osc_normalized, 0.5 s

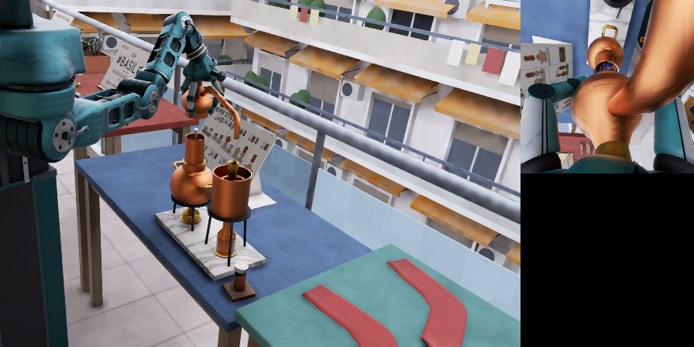R -68 575 397, -2 -3 -100, -59 -80 3, 63, tips 0 -41 151, 33 19 152, -34 20 151. Base. Camera 865 -434 822, -51 76 -41, 80 60 11

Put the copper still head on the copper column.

[0.010, -0.008, -0.142, 0.000, 0.000, 0.000, 0.35, 0.000, 0.000, 0.000, 0.000, 0.000, 0.000, 0.000, 0.000, 0.006, 0.000, 0.000, 0.000]
